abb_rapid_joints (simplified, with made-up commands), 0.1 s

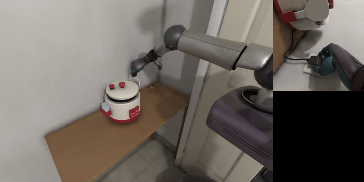R joints -14 82 -51 53 -65 -73 19, 780 53 983, 64 9 -76, -10 99 3, 18, tips 17 24 124, 17 68 125, 6 45 63, -10 43 56, -22 42 51. Torso joints 827. Camera -24 537 1401, 72 -45 -53, -54 -84 -1
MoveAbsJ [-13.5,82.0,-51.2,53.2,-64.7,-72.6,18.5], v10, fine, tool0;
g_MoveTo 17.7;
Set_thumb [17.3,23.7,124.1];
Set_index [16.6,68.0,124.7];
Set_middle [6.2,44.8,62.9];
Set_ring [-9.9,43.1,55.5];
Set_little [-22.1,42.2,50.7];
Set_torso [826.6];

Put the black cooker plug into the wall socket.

MoveAbsJ [-14.5,81.6,-52.0,55.3,-62.8,-72.8,17.4], v100, fine, tool0;
g_MoveTo 3.9;
Set_thumb [17.3,27.7,123.1];
Set_index [16.6,64.0,123.7];
Set_ring [-10.2,42.4,56.0];
Set_little [-21.6,41.7,51.2];
Set_torso [825.2];
